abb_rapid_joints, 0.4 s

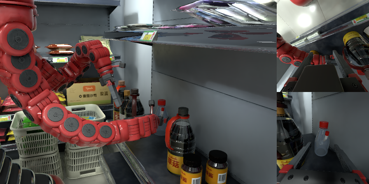R joints -28 8 20 15 -72 15 -79, 714 58 129, 58 78 -21, 80 -60 1, 80. L joints -4 14 31 36 103 -37 -131, 498 26 233, 28 -32 -91, 39 90 -19, 70. Torso joints 304. Camera 209 -949 532, 36 90 -24, 93 -36 1
T_ROB_R: MoveAbsJ [-28.2,8.3,19.6,14.5,-71.6,15.2,-79.3], vmax, fine, tool0;
T_ROB_R: g_MoveTo 80.0;
T_ROB_L: MoveAbsJ [-3.7,13.9,31.1,35.5,102.8,-36.8,-131.1], vmax, fine, tool0;
T_ROB_L: g_MoveTo 69.9;
Set_torso [303.7];

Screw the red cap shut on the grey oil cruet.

T_ROB_R: MoveAbsJ [-25.0,7.2,19.8,15.6,-69.2,15.7,-79.6], vmax, fine, tool0;
T_ROB_L: MoveAbsJ [-3.8,13.9,31.1,35.5,102.7,-36.8,-131.1], vmax, fine, tool0;
